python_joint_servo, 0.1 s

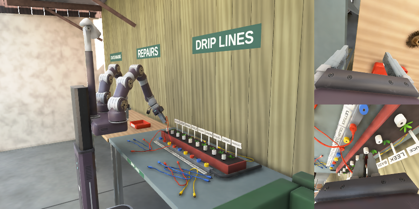R joints -32 34 14 103 -60 38 130, 476 -65 187, 38 -39 -84, 72 69 0, 11. L joints 43 24 25 105 0 26 -43, 323 434 155, 0 0 -100, 0 100 0, 94. Torso joints 780. Base. Camera -397 -1658 636, 45 88 -17, 89 -46 -4
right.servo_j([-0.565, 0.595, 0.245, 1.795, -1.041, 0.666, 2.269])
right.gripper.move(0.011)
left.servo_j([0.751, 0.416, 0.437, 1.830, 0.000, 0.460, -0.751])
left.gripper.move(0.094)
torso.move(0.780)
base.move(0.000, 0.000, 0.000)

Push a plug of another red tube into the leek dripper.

right.servo_j([-0.564, 0.595, 0.245, 1.795, -1.041, 0.666, 2.268])
right.gripper.move(0.000)
left.servo_j([0.749, 0.415, 0.437, 1.830, -0.001, 0.460, -0.749])
base.move(0.004, 0.008, 0.000)
